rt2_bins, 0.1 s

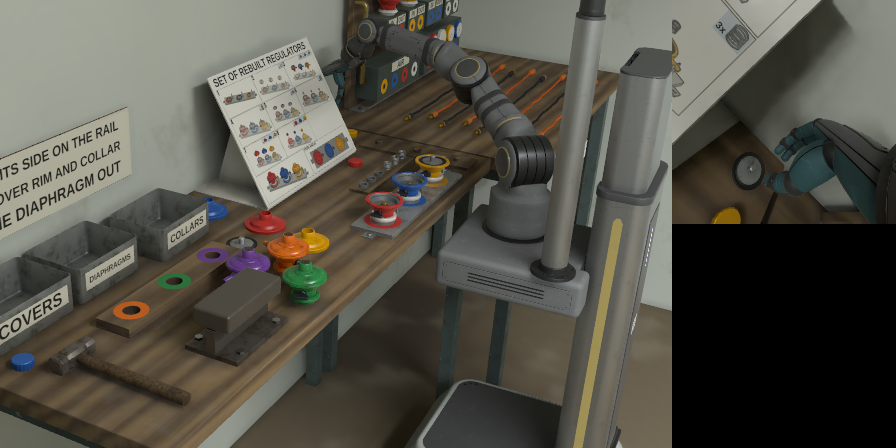R 639 -251 92, -1 0 -100, 100 -3 -1, 26, tips 12 20 105, 20 58 105, 6 59 105. Base. Camera -375 1884 850, 38 -82 -42, -90 -43 4

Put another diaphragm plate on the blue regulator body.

0 128 128 128 128 128 128 172 128 128 128 128 128 128 128 128 128 130 128 128
